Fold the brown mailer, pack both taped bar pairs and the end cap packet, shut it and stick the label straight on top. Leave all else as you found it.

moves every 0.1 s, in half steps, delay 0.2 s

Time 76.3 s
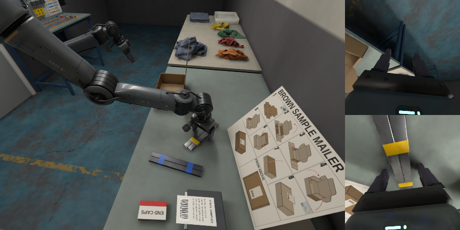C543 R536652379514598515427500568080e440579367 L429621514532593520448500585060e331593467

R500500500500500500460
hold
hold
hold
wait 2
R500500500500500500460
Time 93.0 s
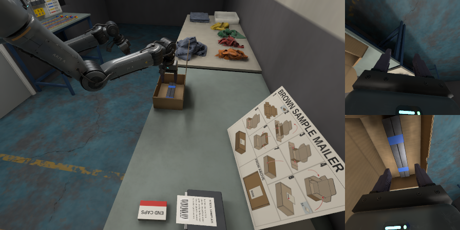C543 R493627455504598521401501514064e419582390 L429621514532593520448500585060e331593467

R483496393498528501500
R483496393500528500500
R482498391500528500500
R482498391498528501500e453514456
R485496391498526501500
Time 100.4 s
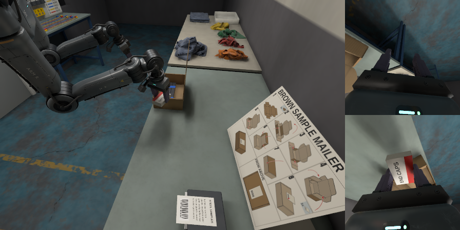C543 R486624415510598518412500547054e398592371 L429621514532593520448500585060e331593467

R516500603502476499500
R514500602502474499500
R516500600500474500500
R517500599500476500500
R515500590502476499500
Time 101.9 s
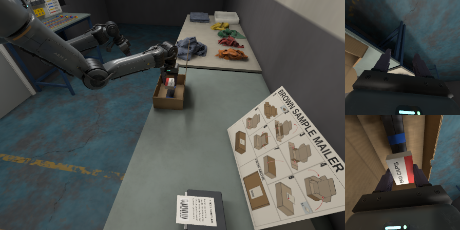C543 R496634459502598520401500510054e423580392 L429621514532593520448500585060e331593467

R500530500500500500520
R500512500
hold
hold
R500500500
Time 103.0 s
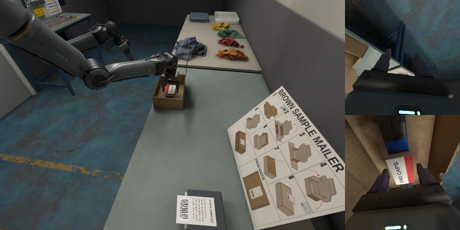C543 R496645459502598521401500510074e424579391 L429621514532593520448500585060e331593467

R490428501
R493458501
R496488501
hold
hold
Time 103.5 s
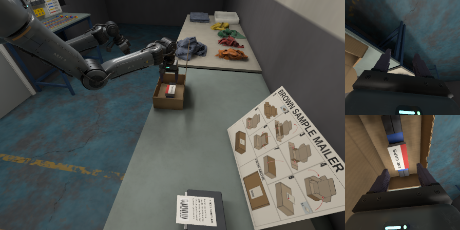C543 R494627459502598521401500510074e421580392 L429621514532593520448500585060e331593467

B500501499
B500506493
R500500500 B499515482
B498525469
B498535457
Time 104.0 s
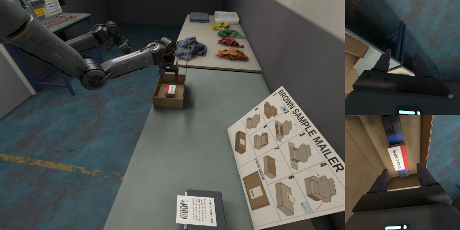C543 R494627458502598521401500511074e421580392 L429622514532593519449500586060e331593468

B499544447
B499551439
B499556432
B499559428
B499560426
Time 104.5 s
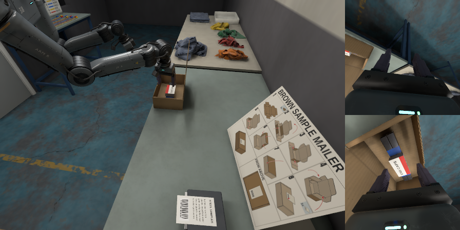C543 R490627449506598520405500531074e407580398 L438621517535593513467500594060e332593489

B499560427
B499558429
B499554434
B499548441
B499540450
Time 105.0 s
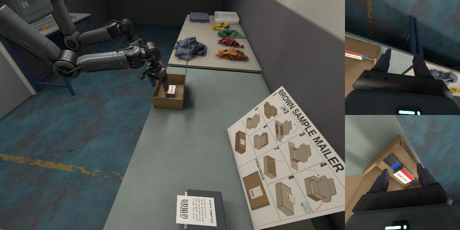C543 R482627440511598518416500554074e387580413 L449622518537593503492500600060e340593520

B499532460
B499522472
B499512485
hold
hold
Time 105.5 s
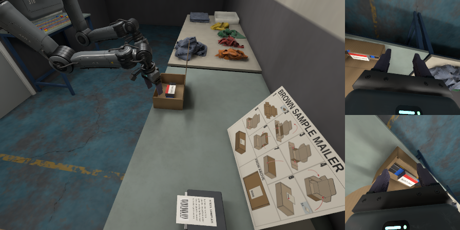C543 R475627434514598515427500568074e378580424 L457621517537593496510500599060e351593538

hold
hold
hold
hold
hold
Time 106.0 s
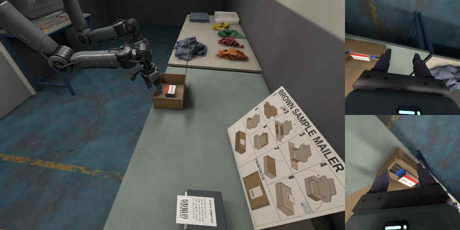C543 R475627433514598515427500569074e377580424 L457621517537593496510500599060e351593539

R507482481506520492476 L545482487499508493490
R513462460514540485500 L590466475498516486500
R518456450515546481500 L606458469497518484500
R516456451513546478500 L603458469497518484500
R511458455510544478500 L598460473495518483500
R513460454508544479500 L588464476497516484500
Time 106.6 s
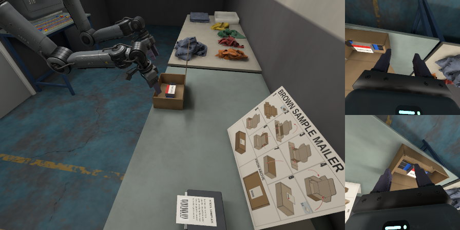C543 R478620426527594518446500584054e373582426 L473615512544589491520500598056e362592532

R514460456507546478500 L556478483498510491500
R514464461504542478500 L523490493
R506480476502526487500
R501490489
L501500502
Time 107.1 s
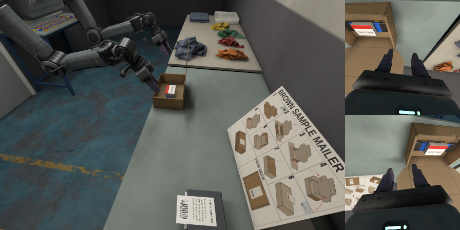C543 R481610415551586510482500598050e366586424 L491608507551584483531500595050e377587524

hold
R500502500
hold
hold
hold
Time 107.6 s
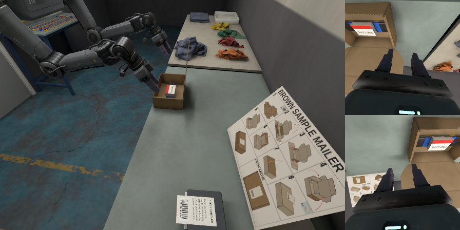C543 R481608413554584506489500599050e366586423 L491608507551584483531500595050e376587524

R531498496500488500500 L531498496500510500500
R563496496500478503500 L562496491498522501500
R580490494500474503500 L578490485498528501500
R576492492500472503500 L575494485500528503500
R567498495501472502500 L566498487501526504500
R568498499501476502500 L568496486500524503500
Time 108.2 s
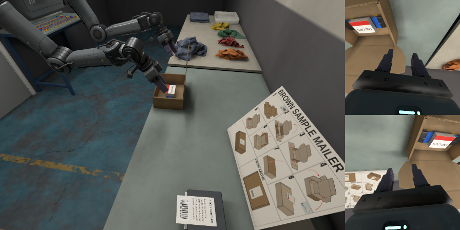C543 R491608412552585512478500598050e378580424 L500608506549584477541501591050e388581520

R567496510501486502500 L565496475500514500500
R560498520500494500500 L553498467
R532502515 L526502478500500500500
R505502506
R494502511 L491504492
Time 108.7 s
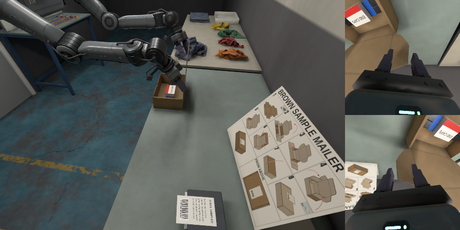C543 R512607414547585523458498591050e397564419 L520606499542585468558502581050e408565521

R487500519500502500500 L483502486
R476500515500504500500 L474500488500496500500
R467500513500508500500 L464498492500492500500
R463500522500516500500 L458500486500484500500
R464500532500524500500 L460498476500478500500
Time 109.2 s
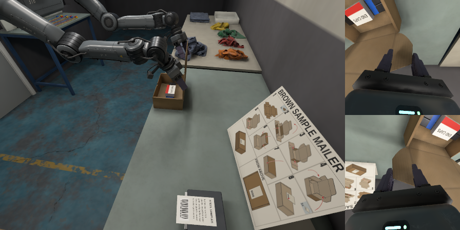C543 R510607416547585522460499592051e395566421 L518607497542585469557502582051e405567520

R472500541500528500500 L465498467500472500500
R479498543500532500500 L471498464500468500500
R486500539501536502500 L478498463500466500500
R493500535500536500500 L485500468500464500500
R500502521500536500500 L496500480500464500500
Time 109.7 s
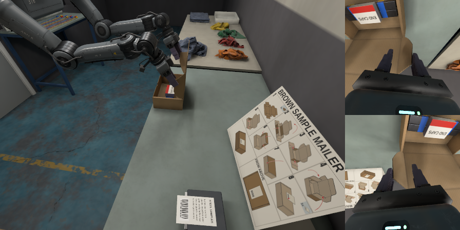C543 R502606422551585510480500598050e384576423 L509606493547586480539500592050e395576520

R502502509500532500500 L502500490500466500500
R501500502500520500500 L503500497500480500500
R501500502 L502500499500494500500
hold
R498500501500500500460 L499500498500500500460
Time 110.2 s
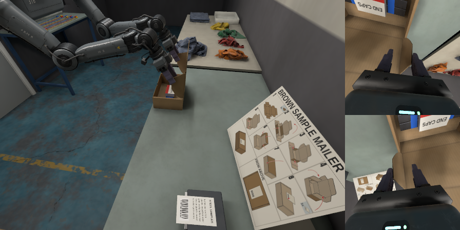C543 R501606428551585493513500599050e385575421 L507606488551586497507500600050e396575523

R498500501500500500460 L499500498500500500460
R500500500500500500460 L499500498500502500460
hold
R500500500500500500460 L500500500500500500462
R501502502500500500471
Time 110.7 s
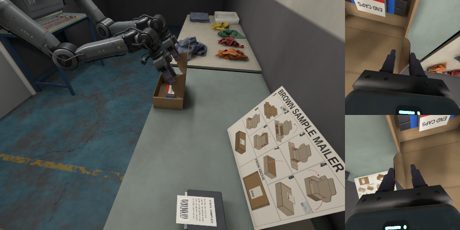C543 R501606428551585493514500599036e386575421 L507606487551586497507500600030e396575523

hold
hold
R498502501500500497500 L500502500500500497500
R487508503498500486500 L489508502498500486500
R474516504498498473500e435544504 L476516503498500473500
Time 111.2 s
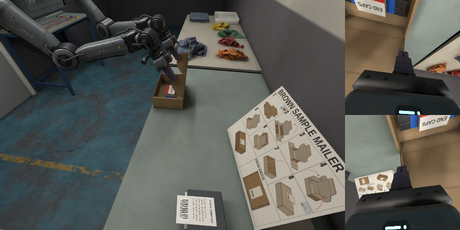C543 R501606428551585493514500599002e386575421 L507606487551586497507500600002e396575523

R466520503498498467500e419548507 L466520503497500466500
R469522504498500467500e420544506 L469522504497500466500
R473524502496500469500e425536502 L474524501496500469500
R476524503496500469500 L477524501496500469500
R476526503496500469500 L477526501496500469500
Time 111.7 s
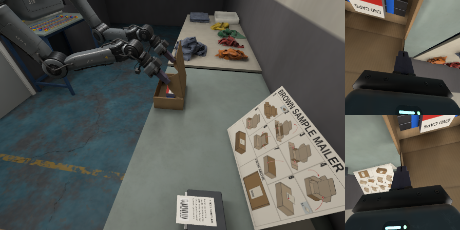C543 R494611429573568491513499599002e369585421 L500611488573568495507501600002e383585532

R476528503496500469500 L477528501498500467500
R479530503498500467500 L479528503498500467500
R481530503498500467500 L480530501498500467500
R486532502496500469500 L484530500496500469500
R487528501498500470500 L487526501498500470500
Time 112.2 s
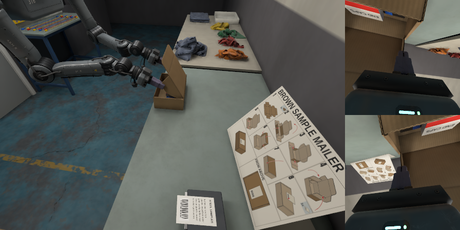C543 R488618429590541489513498599002e351591420 L493619489591541493507502600002e370590540

R490518501497500481500 L492516499499500480500
R496508501 L497506500
hold
hold
R501502502500500500522
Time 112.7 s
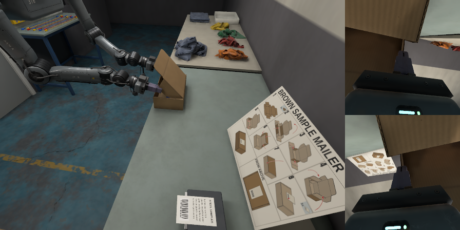C543 R485623429596524488513498599002e346592419 L491624489597524492507502600002e365591540

hold
hold
hold
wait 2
R493498498
R462496502
